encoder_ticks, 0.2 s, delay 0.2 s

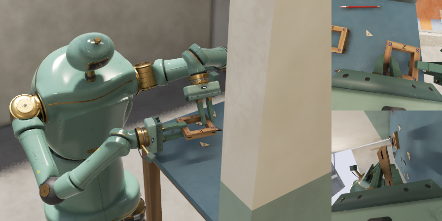R joints 87 6 -46 103 -126 48 71, 615 157 906, 22 98 0, -1 0 -100, 24. L joints 144 58 -78 114 -124 107 11, 631 244 917, 56 -13 -82, -22 -98 1, 17. Torso joints 12. Camera 1627 -477 1759, -73 41 -55, 51 86 -3
3041,2119,1527,3225,617,2593,2856,24,3683,2709,1161,3347,635,3269,2174,17,12

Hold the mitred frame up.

3041,2119,1527,3224,618,2593,2856,9,3683,2708,1160,3346,635,3269,2173,9,12
